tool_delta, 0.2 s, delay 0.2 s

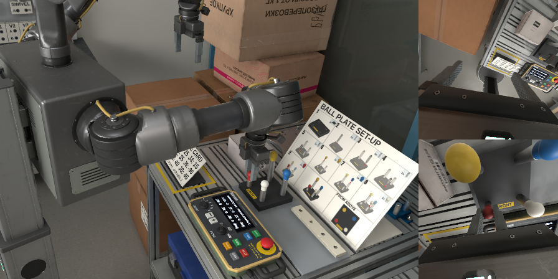R 186 787 1051, 1 100 0, 43 0 -90, 23. L -45 485 1324, 0 100 0, 61 0 -79, 110. Base. Camera 862, 3 53 85, 100 -6 0

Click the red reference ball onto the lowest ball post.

R500500494500500500478 L501500500 B500500500
